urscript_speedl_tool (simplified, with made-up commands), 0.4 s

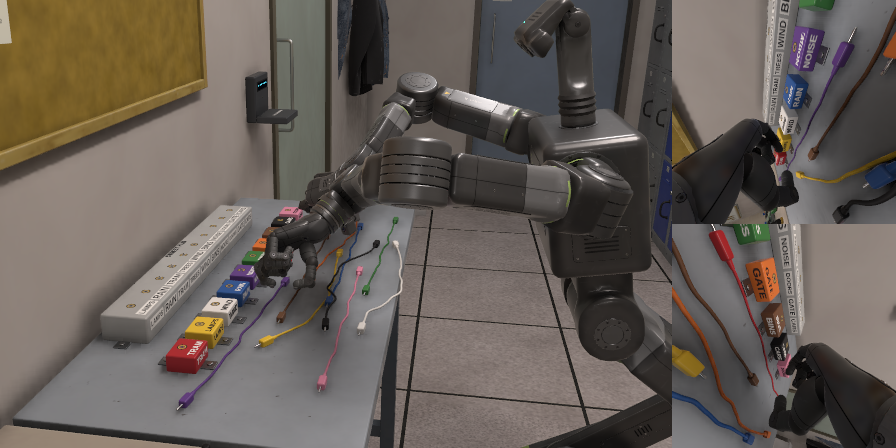R -17 497 1529, 13 70 70, -98 0 18, 19, tips 17 23 106, 17 71 107, 6 43 74, -10 40 66, -22 39 59. L -88 497 1106, -11 71 -70, 99 0 -17, 17, tips 17 -24 106, 17 -68 107, 6 -44 74, -10 -40 65, -21 -39 59. Base. Camera 1376, 0 32 95, 100 -1 0

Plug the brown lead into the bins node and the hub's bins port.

right: speedl(in_tool([0.027, 0.001, 0.026, 0.00, -0.08, 0.01]), a=5)
right: rq_move(204)
right: set_thumb([0.000, 0.000, 0.000])
right: set_index([0.000, 0.000, 0.000])
right: set_middle([0.000, 0.000, 0.000])
right: set_ring([0.000, 0.000, 0.000])
right: set_little([0.000, 0.000, 0.000])
left: speedl(in_tool([0.026, -0.008, 0.025, 0.00, -0.08, 0.00]), a=5)
left: rq_move(202)
left: set_thumb([0.000, 0.000, 0.000])
left: set_index([0.000, 0.000, 0.000])
left: set_middle([0.000, 0.000, 0.000])
left: set_ring([0.000, 0.000, 0.000])
left: set_little([0.000, 0.000, 0.000])
set_base([0.000, 0.000, 0.000])
